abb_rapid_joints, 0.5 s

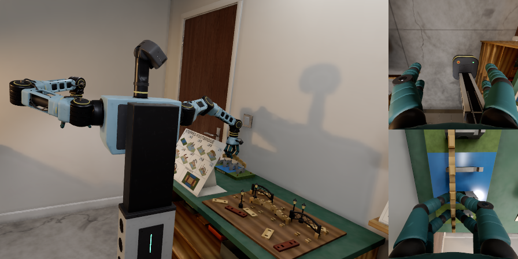R joints 105 47 123 52 52 66 0, 276 -731 95, 0 2 -100, -6 100 2, 2, tips 18 -10 130, 19 9 131, -19 9 130, -19 -9 130. L joints 106 53 -92 107 -77 98 -35, 449 208 280, 0 0 -100, 0 -100 0, 112, tips 19 66 131, 19 -66 131, -19 -66 131, -19 66 131. Torso joints 773. Base. Camera -1062 388 567, 84 -51 -18, -50 -86 9
T_ROB_R: MoveAbsJ [105.1,47.0,122.6,52.1,51.8,65.6,-0.3], vmax, fine, tool0;
T_ROB_R: g_MoveTo 2.0;
T_ROB_R: Set_thumb [18.3,-9.6,130.3];
T_ROB_R: Set_index [18.6,8.6,130.8];
T_ROB_R: Set_middle [-18.6,9.0,130.2];
T_ROB_R: Set_ring [-18.6,-9.3,130.1];
T_ROB_L: MoveAbsJ [106.3,53.2,-91.8,107.0,-77.4,97.8,-35.4], vmax, fine, tool0;
T_ROB_L: g_MoveTo 111.7;
T_ROB_L: Set_thumb [18.6,66.1,131.0];
T_ROB_L: Set_index [18.6,-66.1,131.0];
T_ROB_L: Set_middle [-18.6,-66.1,131.0];
T_ROB_L: Set_ring [-18.6,66.1,131.0];
Set_torso [773.4];
Set_base [0.0,0.0,0.0];

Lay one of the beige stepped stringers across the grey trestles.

T_ROB_R: MoveAbsJ [104.2,47.4,123.5,51.7,52.1,65.0,-0.4], vmax, fine, tool0;
T_ROB_R: g_MoveTo 0.0;
T_ROB_R: Set_thumb [18.3,4.4,124.0];
T_ROB_R: Set_index [18.6,-13.4,119.3];
T_ROB_R: Set_middle [-18.6,-13.0,118.2];
T_ROB_R: Set_ring [-18.6,11.9,118.7];
T_ROB_L: MoveAbsJ [106.3,53.1,-91.9,107.0,-77.4,97.8,-35.4], vmax, fine, tool0;
Set_base [-0.1,0.0,0.0];
